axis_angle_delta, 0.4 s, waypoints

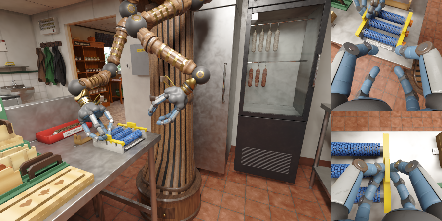R 679 -24 66, 12 62 -78, 68 -62 -39, 8, tips 0 -16 176, 17 2 177, 8 12 174, -14 -7 175. L 529 176 142, 21 -71 -67, -54 -66 52, 59, tips 0 39 179, 39 0 179, 0 -40 179, -39 1 179. Base. Camera 1252 544 390, -88 -39 -26, -40 92 -3

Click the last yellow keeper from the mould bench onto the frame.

right position: -0.1 0.3 0.6; rotation: 0.18 0.93 0.32 0.3; gripper: 0.0; thumb: 0.2 2.2 -1.4; index: -3.4 -0.1 -2.4; middle: -0.8 -2.7 -2.0; ring: 2.8 0.7 -2.1
left position: -0.1 0.1 0.1; rotation: -0.59 -0.80 -0.11 0.1; gripper: 5.9; thumb: 0.0 0.0 0.0; index: 0.1 0.0 0.0; middle: 0.0 0.0 0.0; ring: 0.0 0.0 0.0
base: 0.0 0.0 0.0
